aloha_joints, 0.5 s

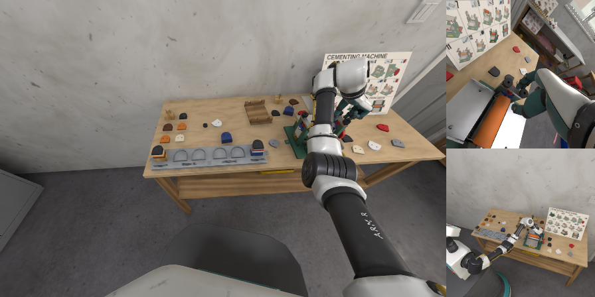R joints 64 4 54 -33 -97 62, 656 -365 160, 1 0 -100, 28 -96 0, 40, tips 15 21 125, 24 72 125, 10 80 127, -10 40 66, -22 39 59. Torso joints 288. Base. Camera 112 14 578, 58 13 -80, 19 -98 -2
[1.120, 0.070, 0.936, -0.573, -1.697, 1.082, 0.41, 0.015, 0.021, 0.125, 0.024, 0.072, 0.125, 0.010, 0.080, 0.127, -0.010, 0.040, 0.066, -0.022, 0.039, 0.059, 0.288, 0.000, 0.000, 0.000]

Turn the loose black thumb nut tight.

[1.057, 0.120, 1.054, -0.484, -1.667, 0.912, 0.38, 0.015, 0.021, 0.125, 0.023, 0.070, 0.125, 0.006, 0.074, 0.126, -0.010, 0.040, 0.066, -0.021, 0.039, 0.059, 0.288, 0.000, 0.000, -0.002]
